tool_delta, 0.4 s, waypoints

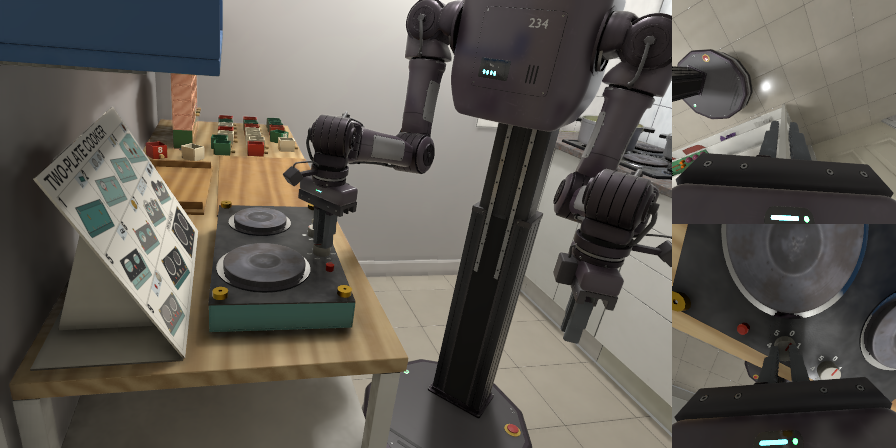R 13 402 847, 0 100 0, -73 0 68, 14. L 389 390 586, 0 100 0, -28 0 -96, 15. Base. Camera 496, 4 40 92, 100 -10 0

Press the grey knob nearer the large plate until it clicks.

R499501516500500500499 L500500500 B500500500
